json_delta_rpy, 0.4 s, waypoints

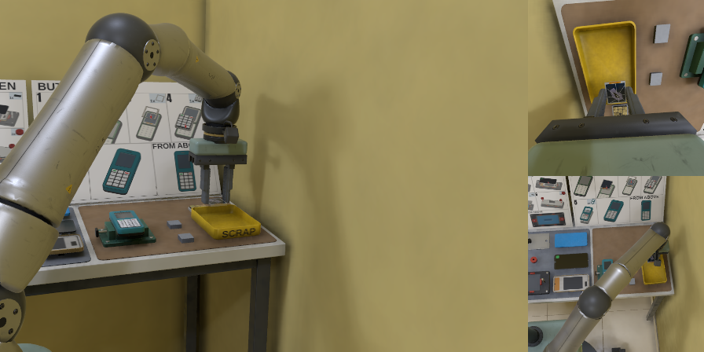R 474 434 55, -3 0 -100, -100 -2 3, 35. Camera 95 -636 369, 40 89 -23, 91 -40 5

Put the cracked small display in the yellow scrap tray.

{"arm": {"position": {"x": 6.9, "y": 0.6, "z": -9.5}, "rotation": {"roll": -0.1, "pitch": 0.0, "yaw": -0.1}, "grip": 0.23}}
